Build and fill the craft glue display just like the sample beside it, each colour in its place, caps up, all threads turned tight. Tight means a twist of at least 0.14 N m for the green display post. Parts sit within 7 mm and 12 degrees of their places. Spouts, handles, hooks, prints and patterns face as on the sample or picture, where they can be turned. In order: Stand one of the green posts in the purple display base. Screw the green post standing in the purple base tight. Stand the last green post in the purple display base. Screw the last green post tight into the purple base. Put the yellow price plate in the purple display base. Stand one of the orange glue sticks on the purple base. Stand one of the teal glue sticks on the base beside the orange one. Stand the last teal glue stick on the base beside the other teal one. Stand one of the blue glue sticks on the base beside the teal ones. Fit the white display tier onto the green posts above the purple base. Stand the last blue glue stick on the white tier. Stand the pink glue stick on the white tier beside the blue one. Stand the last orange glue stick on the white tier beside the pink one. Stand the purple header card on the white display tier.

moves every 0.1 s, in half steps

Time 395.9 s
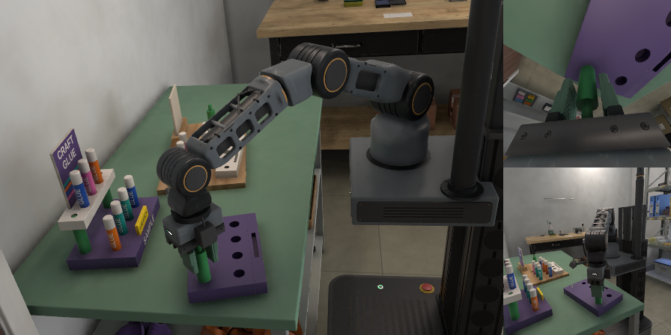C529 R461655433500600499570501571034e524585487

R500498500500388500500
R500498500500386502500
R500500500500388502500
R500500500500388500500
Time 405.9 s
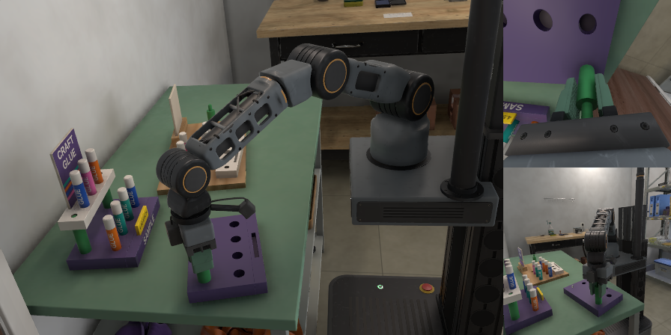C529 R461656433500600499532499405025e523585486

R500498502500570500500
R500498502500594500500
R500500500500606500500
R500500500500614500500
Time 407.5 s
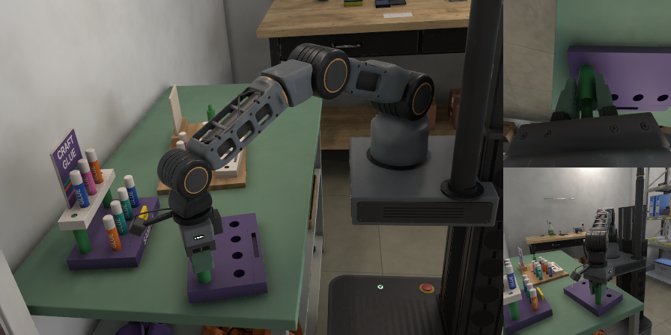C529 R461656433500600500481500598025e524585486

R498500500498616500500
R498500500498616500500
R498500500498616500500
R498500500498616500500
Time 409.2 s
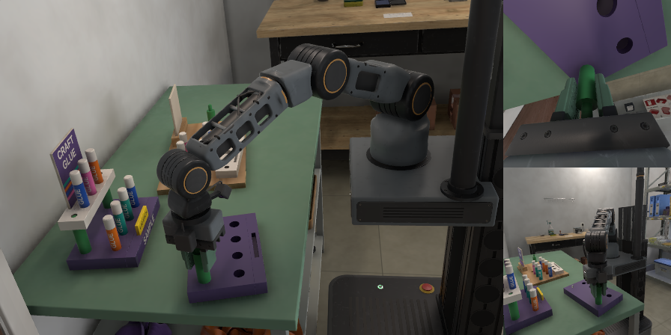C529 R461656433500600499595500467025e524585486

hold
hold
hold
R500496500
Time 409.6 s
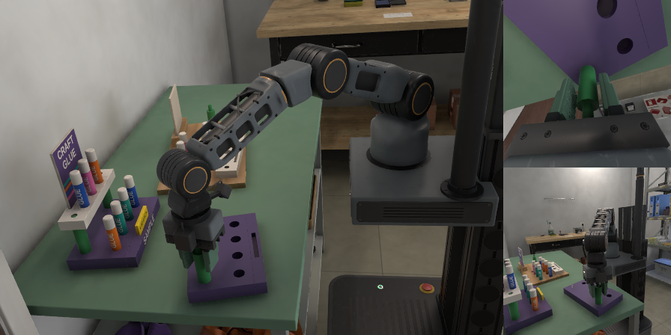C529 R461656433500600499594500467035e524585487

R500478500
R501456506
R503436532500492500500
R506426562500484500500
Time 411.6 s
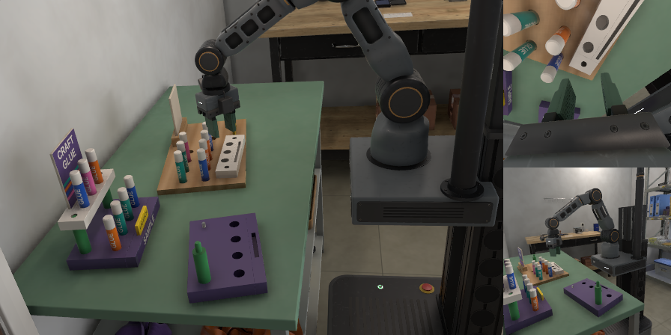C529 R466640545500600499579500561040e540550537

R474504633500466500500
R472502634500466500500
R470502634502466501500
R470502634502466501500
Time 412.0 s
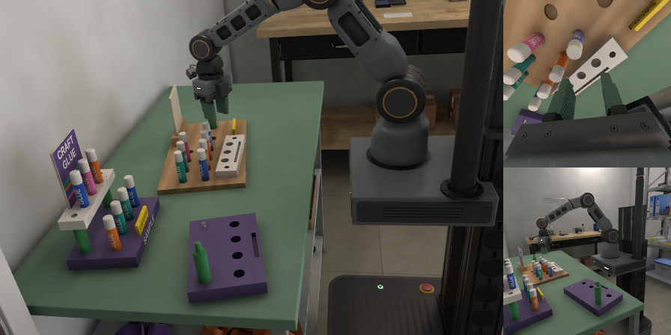C529 R460641574500600499561501579040e533556548

R470504634500466500500
R469506632500466500500
R470512628502468500500
R473516613502470500500
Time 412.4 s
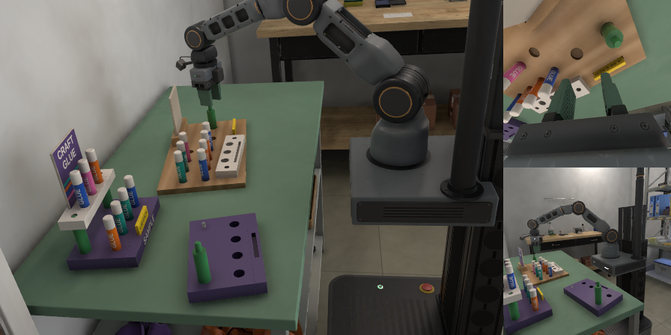C529 R454642601500600499540501592040e525569562

R480524581500478502500
R488528546500488502500
R494518520
hold
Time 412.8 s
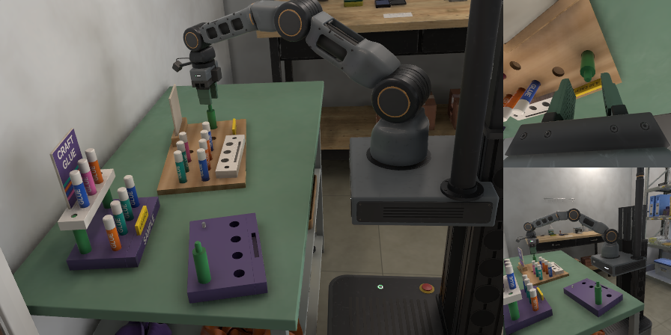C529 R451646613500600499530501595040e521578568

hold
hold
R498518500
R498536500
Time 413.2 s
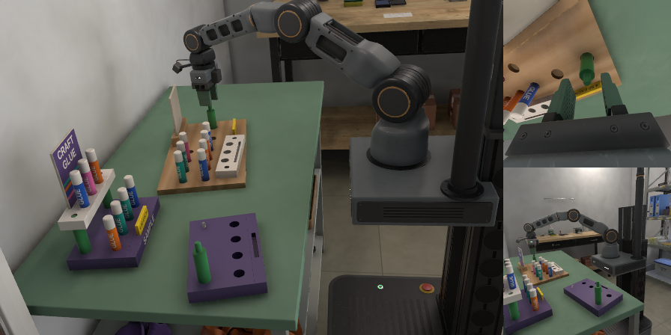C529 R451649613500600499530501595040e521579569

R500552500
R500558500
R500552500
R500536500502500500480
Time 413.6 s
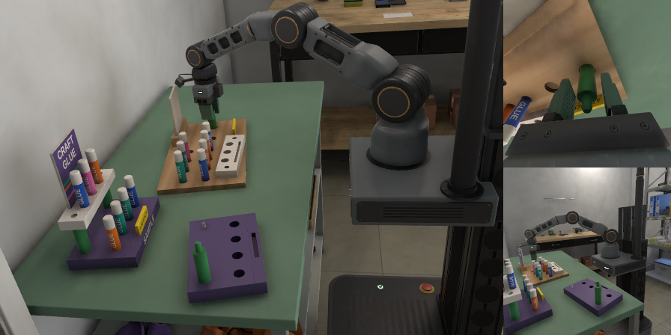C529 R451660613500600500530500595040e519583570

R500518500
hold
R500500500
hold
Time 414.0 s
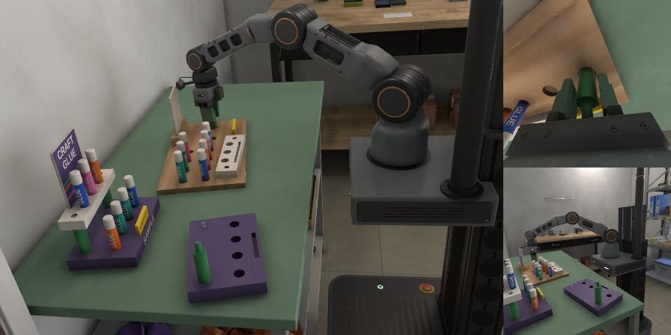C529 R451661613500600500530500595028e518583570

hold
hold
hold
R500496500
R500484500
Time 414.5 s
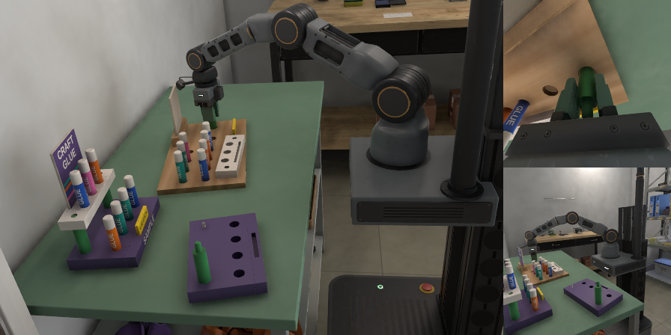C529 R451661613500600500530500595025e518583570

R500470498500498500500
R505458486500490500500
R509450467500478500500
R517448434500456500500
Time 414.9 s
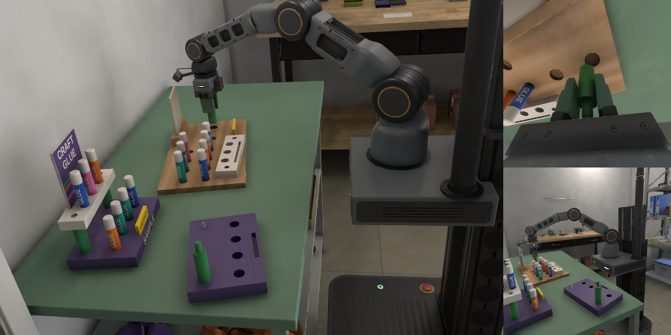C529 R452651608500600501518499598025e521577567

R525454406500434498500
R533458387500422498500
R536462381498418499500
R535464379498416499500
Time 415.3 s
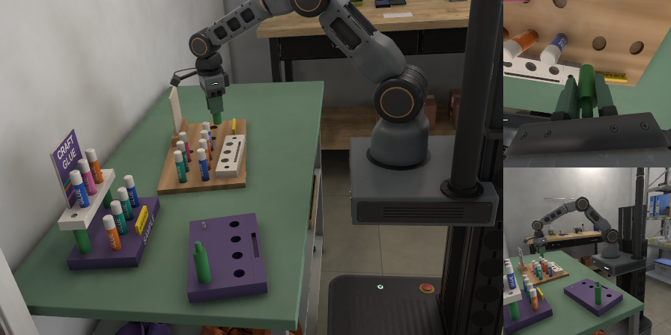C529 R459642584500600500462500592025e530561554

R533464377500414500500
R532466375500414500500
R531468376498412499500
R524474373498410499500
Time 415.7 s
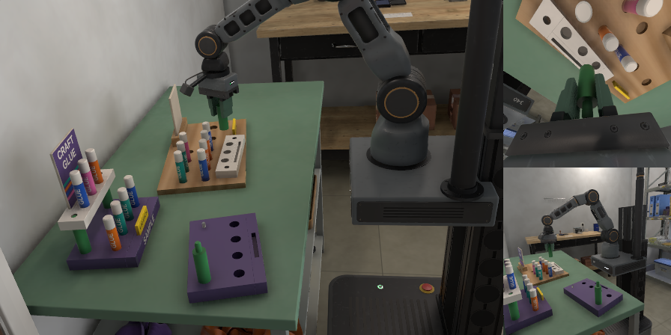C529 R466635558499600500414499551025e541551542

R517480371500408498500
R508490369500408498500
R500498369498406499500
R490508369498404500500
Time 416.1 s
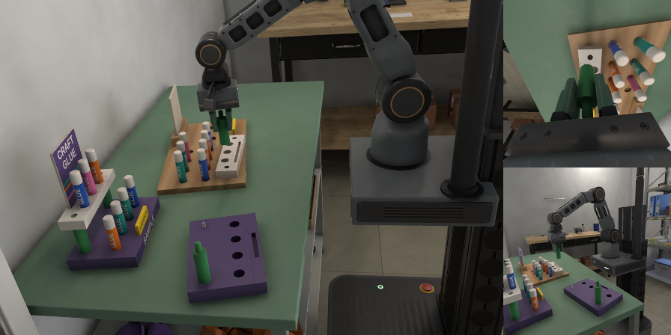C529 R468633530500600500401500484025e545548533

R482516369498404500500
R474524371498406500500
R470526371498408500500
R470526371500408500500
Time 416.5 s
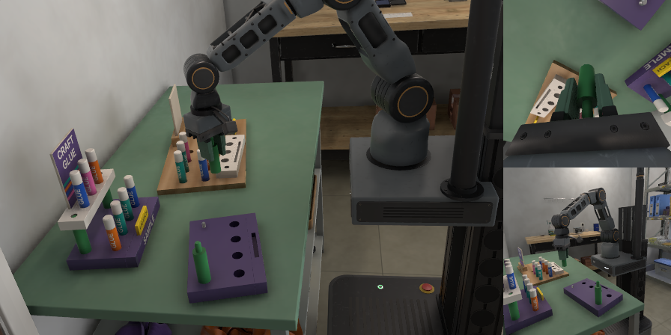C529 R463638503500600500434500425025e539552523

R470528371500408500500
R472530381498414499500
R476532397498424499500
R483534426498446500500
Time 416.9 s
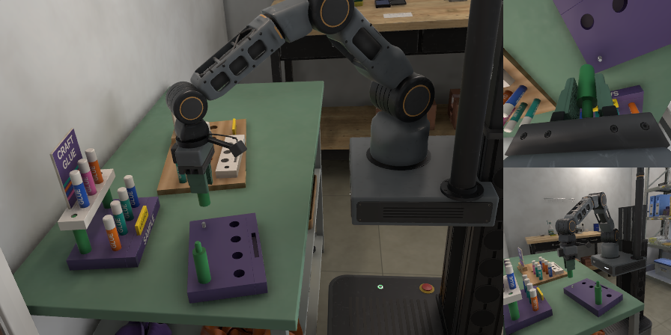C529 R458644479501600500488500401025e530560512

R489534453498468500500
R495526479498484500500
R497516495
hold
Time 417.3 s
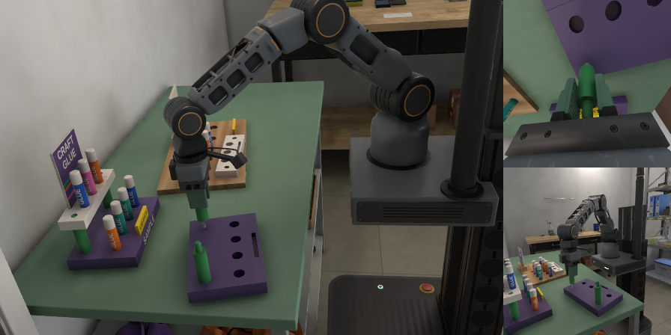C529 R457649475501600499498499400025e527564509

R500502500
hold
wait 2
R500504500
R500508500
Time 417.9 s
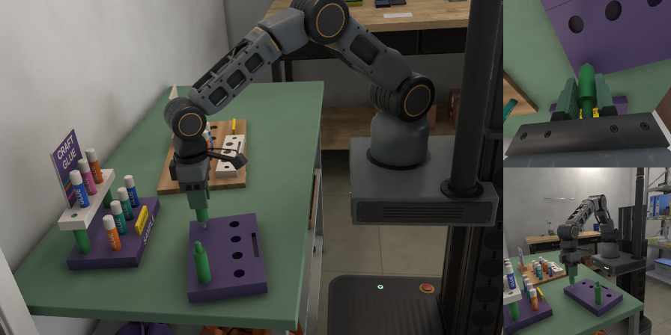C529 R457650475500600499498499400025e527564509

R500510500
R500510500500500502500
R500510500
R500510500
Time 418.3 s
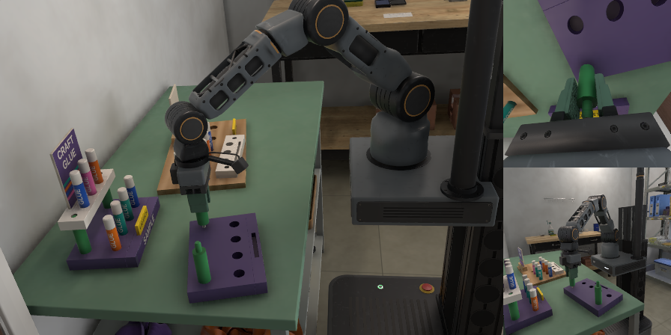C529 R457652475500600499498499400025e526565508

R500510500
R500510500
R500510500
R500510500
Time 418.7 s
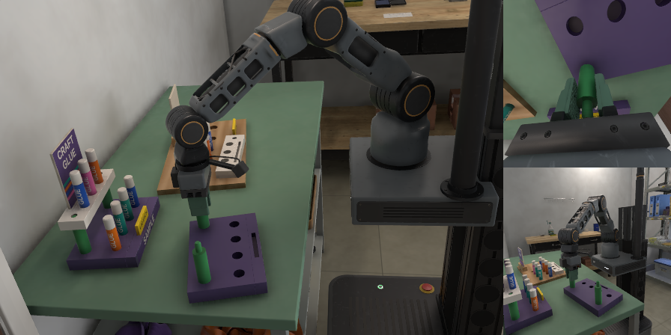C529 R457654475500600499498499400025e526565508

hold
R500500500
hold
hold
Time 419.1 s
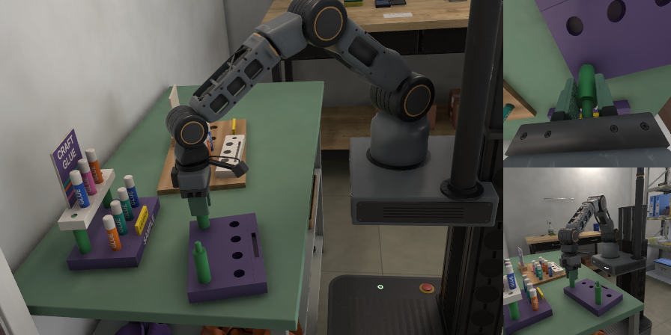C529 R457654475500600499498499400025e526565508

hold
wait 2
R500502500500534500500
R500502500500572500500
R500502500500598498500
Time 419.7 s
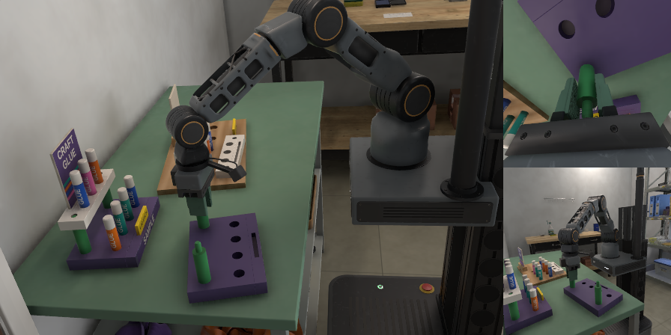C529 R457654475499600499473499404025e526565508

R500502500500610498500
R500502500500618500500
R500502502500618498500
R500502502500620498500
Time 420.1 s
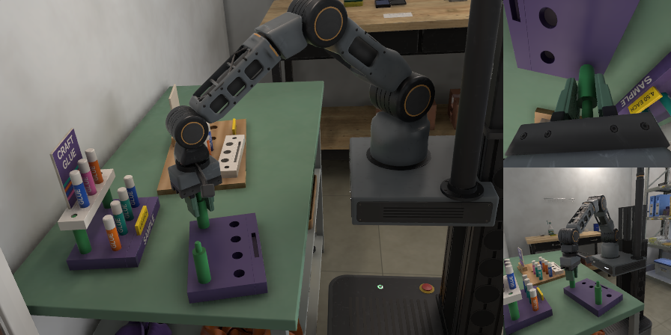C529 R457654475499600499410499456025e526565508

R502502501500620498500
R502502501500618498500
R502502501498618499500
R502502501498620499500
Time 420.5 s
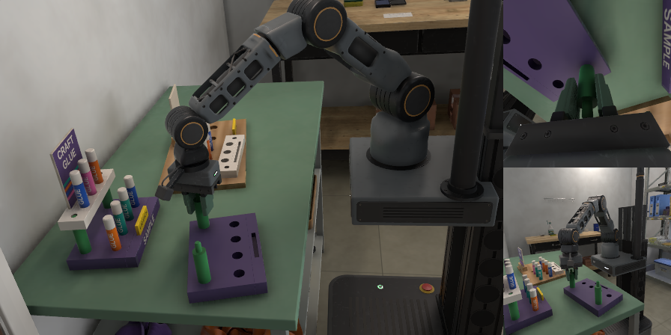C529 R457654475499600500409500542025e526566508

R502502501498620499500
R502502501498618499500
R502502501498618500500
R504502501498620500500
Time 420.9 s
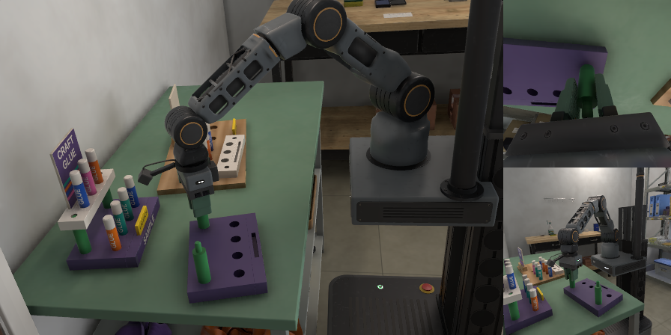C529 R457654475500600500475500597025e526566508

R504502501498620500500
R504502499498618500500
R502502500498620500500
R502502500498620500500
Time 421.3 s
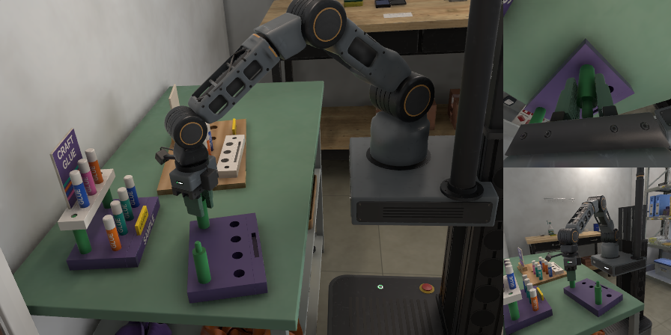C529 R457654475500600500559500581025e526566508

R502502500498618500500
R502502500498618500500
R501502498498620500500
R501502498500620500500
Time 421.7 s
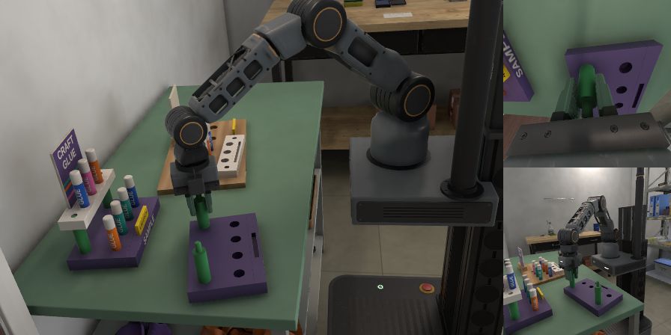C529 R457654475500600500600500506025e526566508

R501502498500616500500
R501502498500604500500
R500502498500586500500
R500502498500552500500
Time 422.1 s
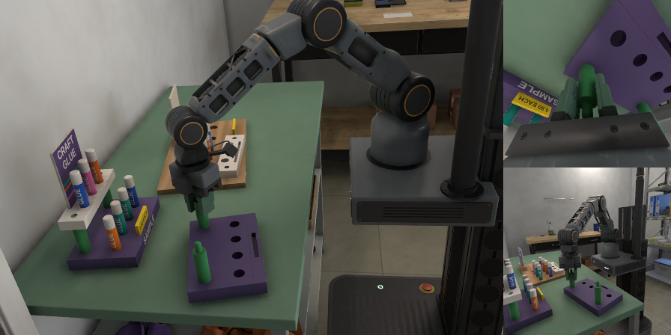C529 R457654475500600499576499435025e526566508

hold
hold
hold
R500500500500500500500
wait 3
R500500500500500500510
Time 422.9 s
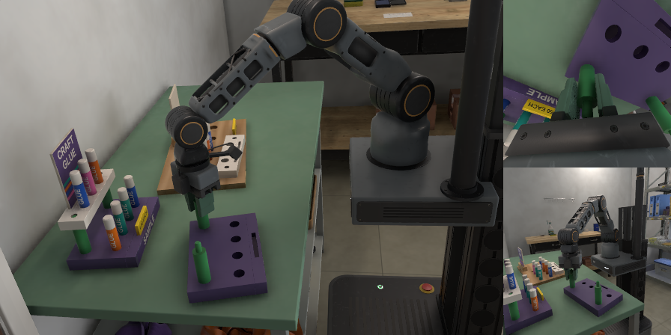C529 R457654475500600499570499429025e526566508

R500500500500500500509
hold
hold
R500500500500486500500
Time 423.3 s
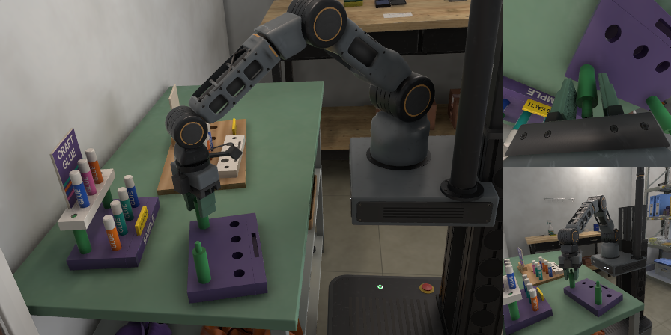C529 R457654475500600499571499430034e526566508

R500502498500456500500
R500502498500426500500
R500500500500404500500
R500500500500394500500
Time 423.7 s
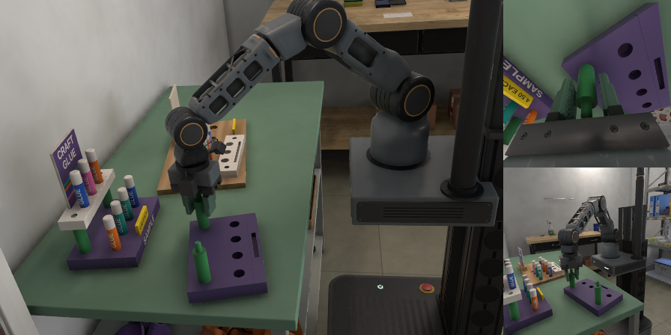C529 R457654475500600500598500480034e525566508

R500500500500390500500
R500500500498388500500
R500500502498386500500
R500500502500388500500
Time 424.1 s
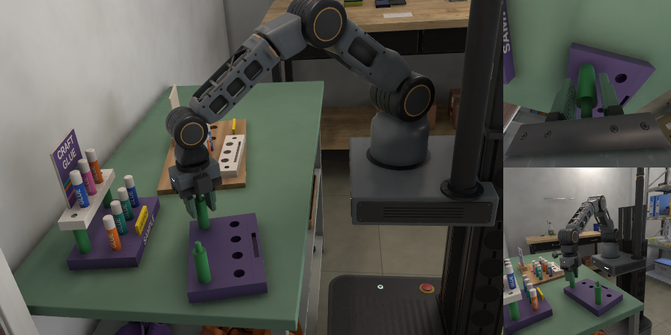C529 R457654475500600499581500559034e526566508

R500500500500388502500
R500500500500388500500
R500500500500388500500
R500500500500388500500
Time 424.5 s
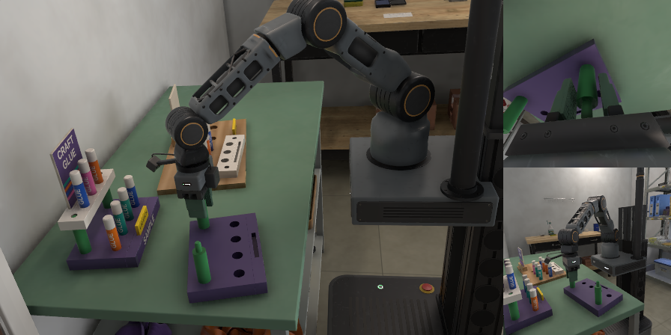C529 R457654475500600499511501599034e526566508

R500500500500386500500
R500498500500386500500
R500500500500388500500
R500500500500388500500
